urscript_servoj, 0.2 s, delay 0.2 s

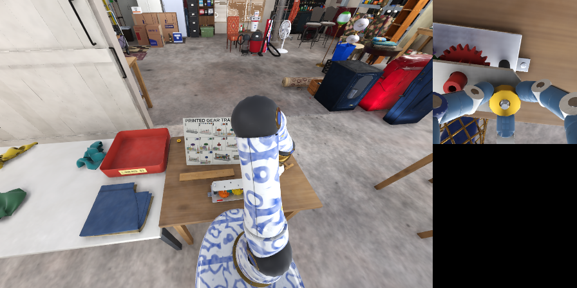R joints -21 29 -57 131 40 40 47, 358 -160 116, 0 -1 -100, -38 -92 1, 24, tips 0 -21 147, 18 10 147, -16 10 146. Torso joints 595. Base. Camera 19 142 779, 67 -8 -73, -11 -99 0
servoj([-0.3738, 0.5137, -1.0000, 2.2810, 0.6971, 0.6896, 0.8263])
rq_move(211)
set_thumb([0.000, -0.021, 0.147])
set_index([0.018, 0.010, 0.147])
set_middle([-0.016, 0.010, 0.146])
set_torso([0.595])
set_base([0.000, 0.000, 0.0000])

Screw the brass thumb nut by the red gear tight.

servoj([-0.5072, 0.6602, -1.1972, 2.2826, 0.8978, 0.8161, 1.5709])
rq_move(238)
set_thumb([0.000, -0.008, 0.142])
set_index([0.002, 0.002, 0.139])
set_middle([-0.005, 0.000, 0.139])
set_base([0.000, 0.000, 0.0001])
